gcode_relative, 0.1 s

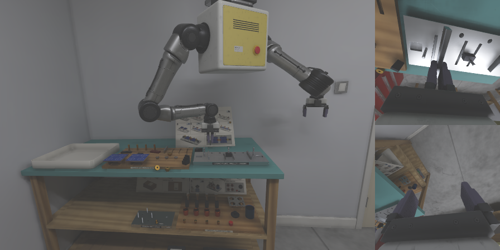R -119 -560 1038, 1 0 -100, -76 -65 -1, 94. L 82 85 940, 0 0 -100, -56 -83 0, 8. Base. Camera -714 638 1228, 87 -45 -20, -47 -88 -4

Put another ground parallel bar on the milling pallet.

T2 G91 G1 X-17.0 Y-11.4 Z-4.2 A0.0 B0.0 C0.0 S0.0
